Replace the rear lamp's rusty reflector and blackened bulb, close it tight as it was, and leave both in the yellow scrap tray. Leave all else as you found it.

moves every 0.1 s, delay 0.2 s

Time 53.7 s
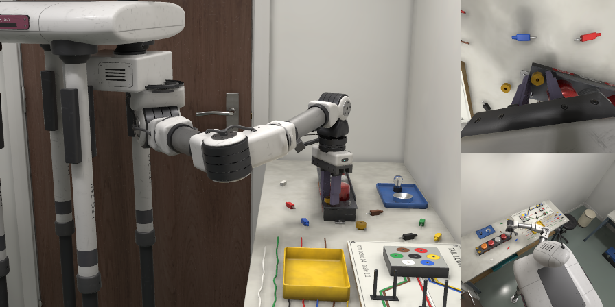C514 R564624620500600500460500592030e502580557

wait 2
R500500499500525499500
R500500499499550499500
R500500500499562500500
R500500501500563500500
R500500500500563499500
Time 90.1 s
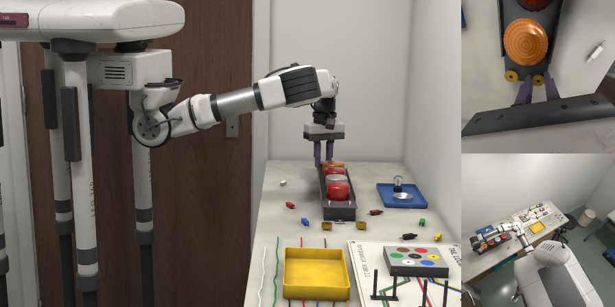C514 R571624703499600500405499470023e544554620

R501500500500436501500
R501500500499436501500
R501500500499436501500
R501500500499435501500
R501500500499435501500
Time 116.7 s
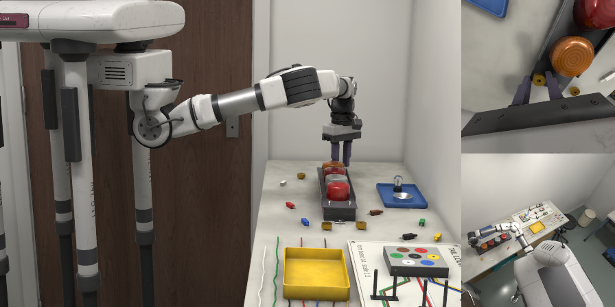C514 R584624703500600501410500457030e545554624

R502500499500478500500
R502500499500453501500
R502500500500439501500
R502500500500436501500
R502500500500436501500
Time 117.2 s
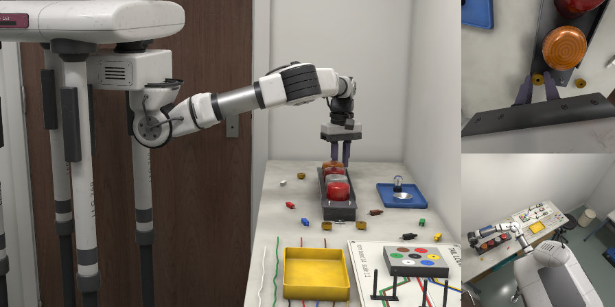C514 R584624703500600500409500459023e545554624

R502500500500436500500
R503500500500435500500
R503500500500435500500
R503500500500436500500
R503500500500436500500
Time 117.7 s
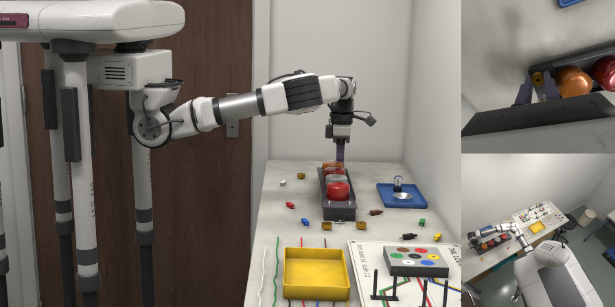C514 R584624702499600500497500400023e546559622

R502500501500436500500
R502500501500436500500e503511502
R502500501500435501500
R502500501500435501500
R502500501500436501500
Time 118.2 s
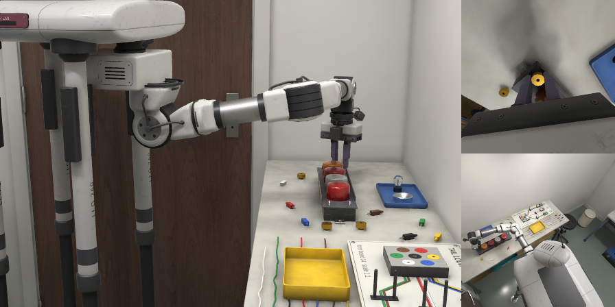C514 R584624702500600500588500453023e547563622

R502500501500436501500
R501500501500435501500
R501500501500435501500
R501500501500436502500
R501500501500436502500
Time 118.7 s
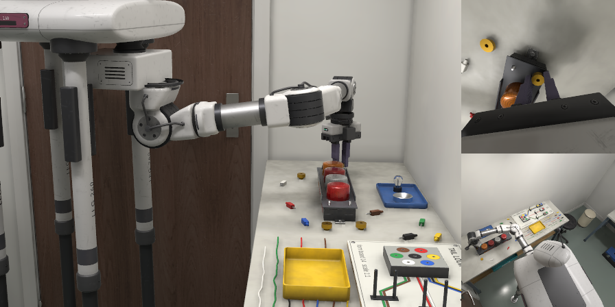C514 R584624702500600499581500559023e547567622

R501500501500436501500
R500500501500435501500
R500500501499435501500
R500500501499440501510
R500500500499461501507
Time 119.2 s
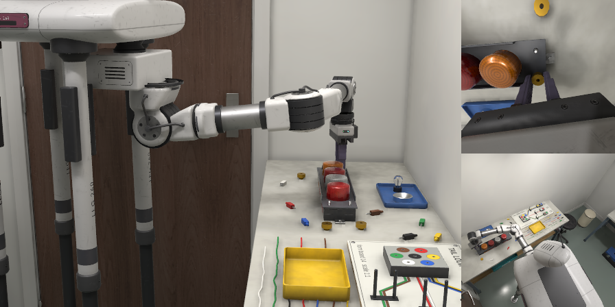C514 R584624702501600501483500599023e547569621

R501500500500483500500
R501500500500496500500
hold
hold
hold
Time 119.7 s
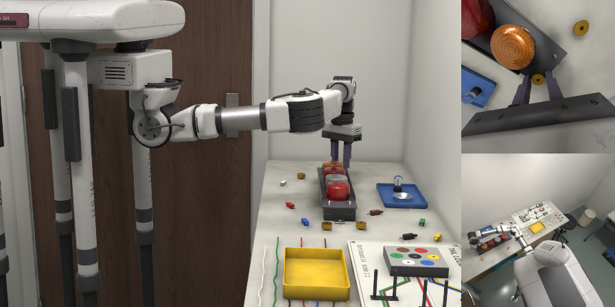C514 R585624702501600501432500573032e548570621

hold
hold
R500501500500525500500
R500500500500549499500
R500500500500562499500e500500500
R499500500500563499500
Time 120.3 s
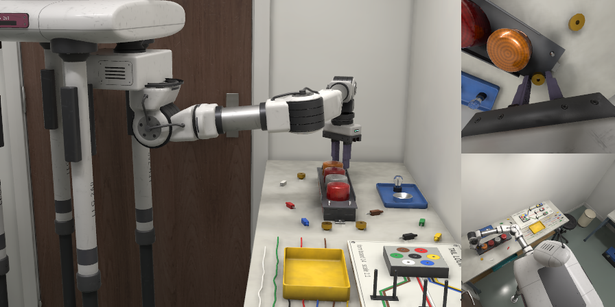C514 R585624702500600500440500580030e548570621

R500500500500563499500
R500500500500563499500
R500500500501563499500
R500500500501563499500
R500500500500563499500
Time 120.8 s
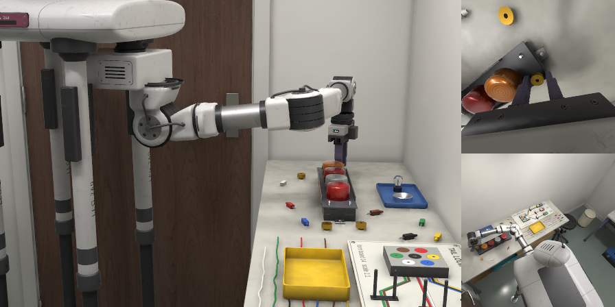C514 R585624702500600499555500584030e547568622

R500500500500563499500
R500500500500563499500
R500500500501563499500
R500500500501563499500
R500500500500563499500
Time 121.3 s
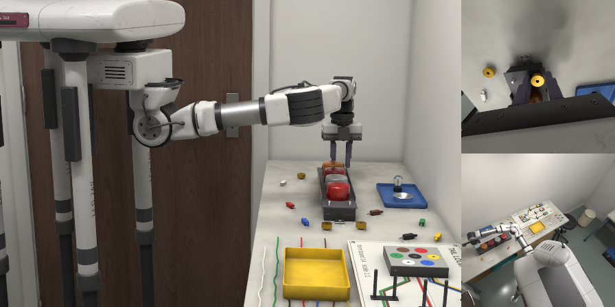C514 R585624702500600499599500488030e547566622

R500500500500563499500
R500500500500563499500
R500500499500563499500
R500500500501563499500
R501499500501563499500
